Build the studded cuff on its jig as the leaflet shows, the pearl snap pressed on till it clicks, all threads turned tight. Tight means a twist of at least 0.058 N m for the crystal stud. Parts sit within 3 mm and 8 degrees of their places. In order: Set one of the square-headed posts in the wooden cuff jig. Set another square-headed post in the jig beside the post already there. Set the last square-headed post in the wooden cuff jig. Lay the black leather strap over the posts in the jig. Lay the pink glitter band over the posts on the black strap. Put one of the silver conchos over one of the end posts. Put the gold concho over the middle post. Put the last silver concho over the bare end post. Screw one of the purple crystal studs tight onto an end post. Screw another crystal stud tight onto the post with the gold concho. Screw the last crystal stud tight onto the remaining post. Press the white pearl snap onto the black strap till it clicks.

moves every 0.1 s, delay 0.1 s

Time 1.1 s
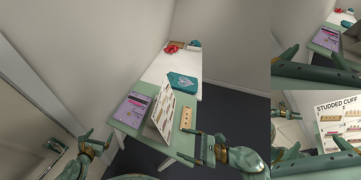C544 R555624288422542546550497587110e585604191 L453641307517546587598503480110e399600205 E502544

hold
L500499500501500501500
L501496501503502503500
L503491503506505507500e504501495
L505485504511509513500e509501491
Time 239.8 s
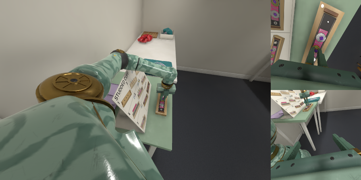C544 R571624208498543590600496504110e520583111 L550633359500600498597499475012e481554356 E560545

L499500502502556499500
L499500502501555500500
L500501502501555500500
L500501502501555500500
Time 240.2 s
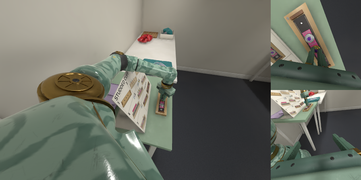C544 R571624208498543590600496504110e520583111 L550633359500600499547499412011e480556356 E560545

L500501502501556499500
L500501501501544499500
L500501501501521500500
hold
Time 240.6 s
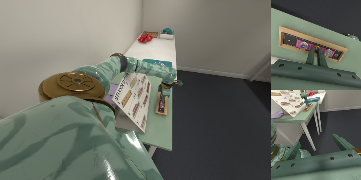C544 R571624208498543590600496504110e520583111 L550633359500600499479499402011e480558355 E560545

hold
hold
Le502491501
Le504484503
Le505483503
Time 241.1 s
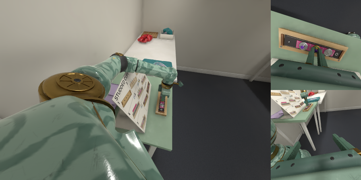C544 R571624208498543590600496504110e521583111 L550633360500600499478499402011e481557355 E560545

Le505485502
L500502500e506484501
Le506486501
hold
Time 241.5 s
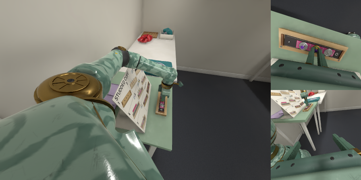C544 R571625208498543590600496504110e521583111 L550633360500600500478500402011e483550356 E560545

hold
hold
L499501501500500500510
L499500501500500500508
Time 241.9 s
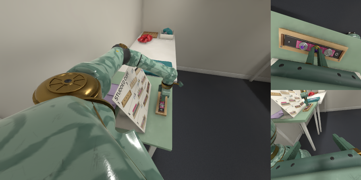C544 R571624208498543590600496504110e521583111 L550633360500600500478500402011e484548357 E560545

L500498500500493500500
L500498499500472500500
L500499499500453500500
L500500500500446500500
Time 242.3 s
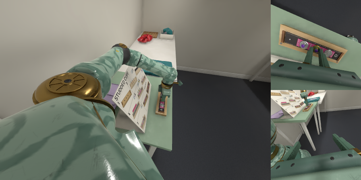C544 R571624208498543590600496504110e520583111 L550633360500600500496500400019e484548357 E560545

L500500500500446500500
L500500500500444500500
L500499500499445500500
L500499500499445500500
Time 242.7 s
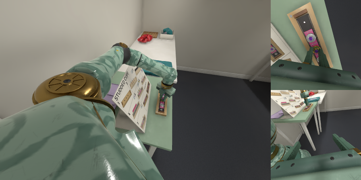C544 R571624208498543590600496504110e520583111 L550633360500600500570500429019e484547357 E560545

L499500500500445501500
L499500500500445501500
L500499500500445500500
L500499500500445500500
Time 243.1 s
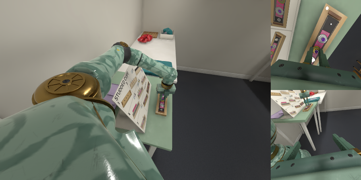C544 R571624208498543590600496504110e520583111 L550633360500600500600500505019e485546357 E560545

L500500499500445500500
L500500499499445500500
L500500500499445500500
L500500500499445501500
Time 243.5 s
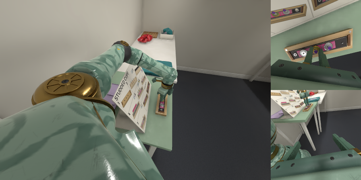C544 R571624208498543590600496504110e520583111 L550633360500600500564500577019e485545357 E560545

L500499500500444501500
L500499500500444500500
L499500499500445500500
L499500500499445500500
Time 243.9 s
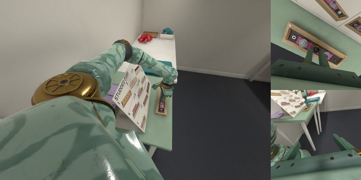C544 R571624208498543590600496504110e520583111 L550633360500600500486500599019e486543356 E560545

L500500500499445500500
L500499500500445500500
L500499499500445501500
L500499499499445500500
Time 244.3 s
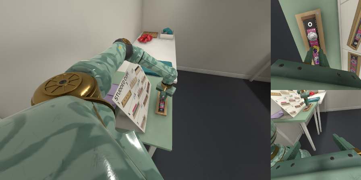C544 R571624208498543590600496504110e520583111 L550633360500600500417500556019e487542356 E560545

L500500500499444500500
L499500500500444500500
L500500500500445500500
L500499500500446500500
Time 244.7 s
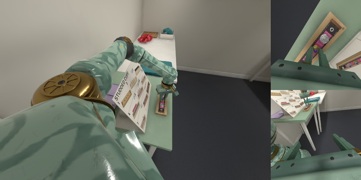C544 R571624208498543590600496504110e520583110 L550633360500600500403500476019e488540356 E560545

L499500500500452501480
L500499499500472500500
L500500500500491500500
hold
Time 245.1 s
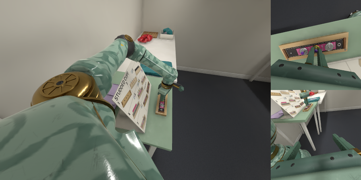C544 R571624208498543590600496504110e520583111 L550633360500600500437500423012e489539356 E560545

L499501500
L499502500
hold
L500503500
L500502500500507500500
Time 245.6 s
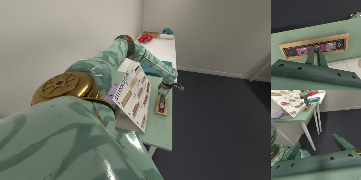C544 R571625208498543590600496504110e521583111 L550633360500600500437500422012e489539356 E560545

L499502500500528500500
L499502500500547500500
L499502500500554500500
L499502500500556500500
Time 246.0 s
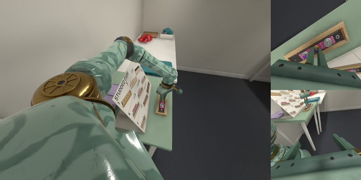C544 R571624208498543590600496504110e520583111 L550633360500600500408500460012e488540356 E560545

L499502500500555500500
L499502500500556500500
L499502500500557500500
L499502500500556500500
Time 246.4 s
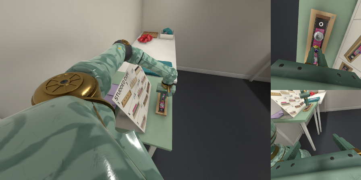C544 R571624208498543590600496504110e520583111 L550633360500600500408501540012e486544356 E560545

L498502500501556500500
L498502500501557500500
L498501500501556501500
L498501501501556501500
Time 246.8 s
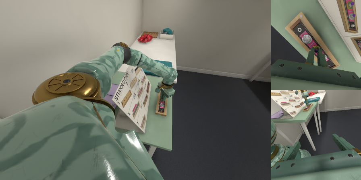C544 R571624208498543590600496504110e520583111 L550633360501600500468500595012e484547357 E560545

L498502501500556500500
L498501501500555500500
L498501502501556500500
L498501502501556500500
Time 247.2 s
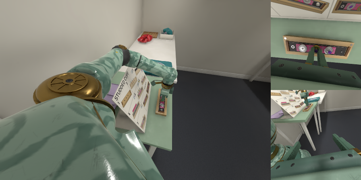C544 R571624208498543590600496504110e520583111 L550633359501600499548500588012e483549356 E560545

L498501502501556500500
L498501502502555500500
L498502502502557500500
L499501502501557500500
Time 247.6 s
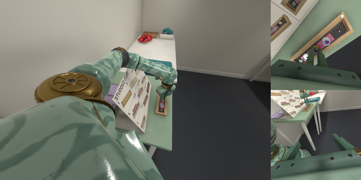C544 R571624208498543590600496504110e520583111 L550633359501600500597499523012e482552356 E560545

L499501502501556500500
L499501502501556500500
L499501502501556500500
L499501502501556500500
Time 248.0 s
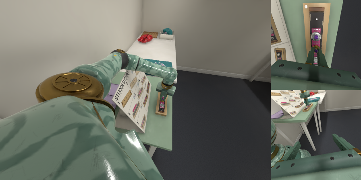C544 R571624208498543590600496504110e521583111 L550633359500600499582500443012e482554356 E560545

L500501502501556499500
L500501502501557499500
L500501502501556499500
L500501501501549500500
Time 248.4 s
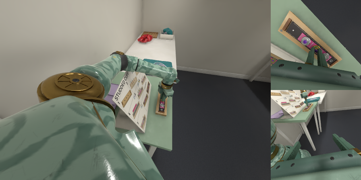C544 R571624208498543590600496504110e521583111 L550633360500600500513499401012e481556356 E560545

L500500501501528500500
L500500501500510500500
hold
hold
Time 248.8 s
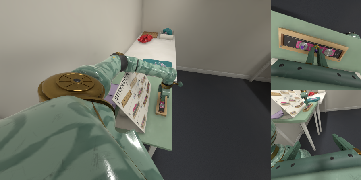C544 R571624208498543590600496504110e521583111 L550633360500600499478499402012e480557355 E560545

Le501496501
Le503490502
Le505486502
L500501500e506484502
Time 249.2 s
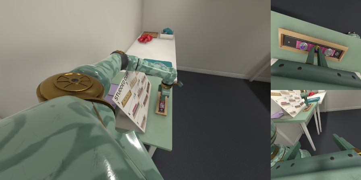C544 R571624208498543590600496504110e520583111 L550633360500600499478499402012e481555356 E560545

Le506484502
Le507484502
hold
Le503494500
